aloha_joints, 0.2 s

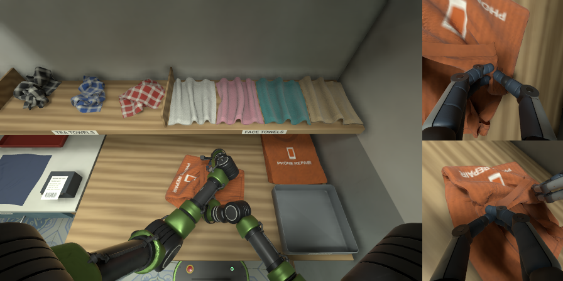R joints -31 -19 102 43 -58 35, 400 38 76, 68 39 -61, 67 -66 32, 0, tips 0 -1 144, 12 -4 144, -12 9 146. L joints -37 14 72 -49 -57 -135, 565 0 69, 20 32 -93, 98 -7 19, 0, tips 0 9 145, 12 -6 147, -12 -9 145. Torso joints 738. Base. Head 0 54. Camera 104 -8 934, 58 0 -81, 0 -100 0
[-0.653, 0.244, 1.255, -0.856, -0.995, -2.353, 0.00, 0.000, 0.009, 0.145, 0.012, -0.006, 0.147, -0.012, -0.009, 0.145, -0.541, -0.331, 1.788, 0.743, -1.016, 0.604, 0.00, 0.000, -0.001, 0.144, 0.012, -0.004, 0.144, -0.012, 0.009, 0.146, 0.738, 0.000, 0.000, 0.000, -0.001, 0.951]

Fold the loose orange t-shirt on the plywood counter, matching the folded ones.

[-0.649, 0.239, 1.261, -0.852, -0.991, -2.357, 0.00, 0.000, -0.023, 0.123, 0.012, 0.023, 0.130, -0.012, 0.014, 0.132, -0.549, -0.328, 1.787, 0.737, -1.013, 0.613, 0.00, 0.000, 0.028, 0.122, 0.012, -0.023, 0.131, -0.012, -0.019, 0.131, 0.738, -0.003, -0.022, 0.000, 0.000, 0.951]
